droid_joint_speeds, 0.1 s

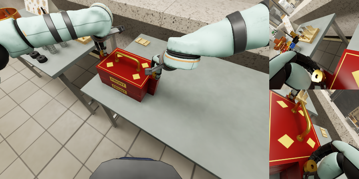R joints 136 54 -117 122 -130 59 -98, 506 -68 138, -1 1 -100, 98 18 -1, 24, tips 12 21 105, 20 57 106, 6 58 106. L joints 102 51 -78 87 98 -113 135, 643 179 139, -1 -1 -100, -76 -64 1, 25, tips 14 -20 105, 20 -57 106, 5 -58 105. Torso joints 155. Base. Camera 203 3 473, 56 3 -83, 4 -100 -1

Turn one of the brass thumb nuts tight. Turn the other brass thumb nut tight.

[0.10, -0.70, 0.09, -0.55, 0.62, 1.33, 1.05, 0.90, 0.013, 0.053, -0.017, -0.001, -0.026, -0.003, -0.010, -0.030, 0.001, -0.57, 0.46, 0.65, 0.32, -0.51, 1.48, -2.79, 0.88, 0.003, -0.055, -0.019, -0.008, 0.023, -0.007, 0.000, 0.017, -0.019, 0.000, 0.000, 0.000, 0.00]
